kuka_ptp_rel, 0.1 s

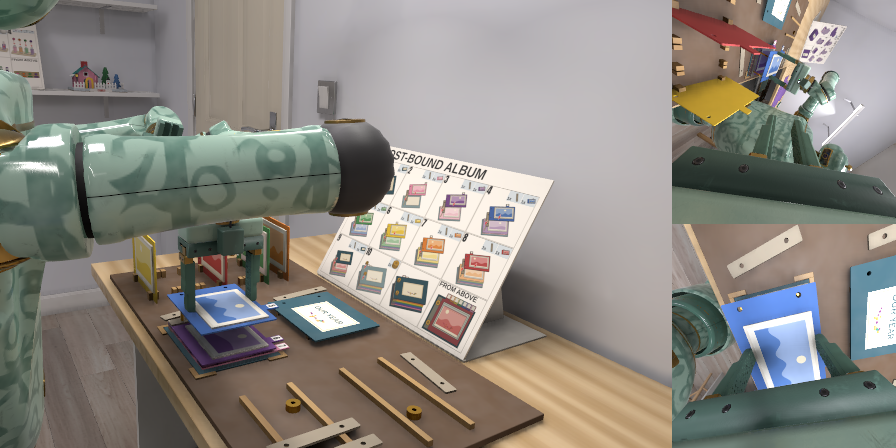R joints 108 15 -96 114 -120 101 -23, 399 -5 80, 0 0 -100, 100 0 0, 83. L joints 46 74 -24 93 -65 116 -16, 423 322 220, -20 -95 -25, 19 -28 94, 22. Torso joints 219. Camera 111 -741 401, 53 81 -25, 84 -54 5

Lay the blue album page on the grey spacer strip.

R: PTP_REL {A1 -0.24, A2 -0.11, A3 -0.21, A4 -0.12, A5 -0.22, A6 -0.20, A7 0.10}
R: GRIP(72.9)
L: PTP_REL {A1 -0.02, A2 0.02, A3 0.00, A4 -0.03, A5 0.00, A6 0.03, A7 -0.06}
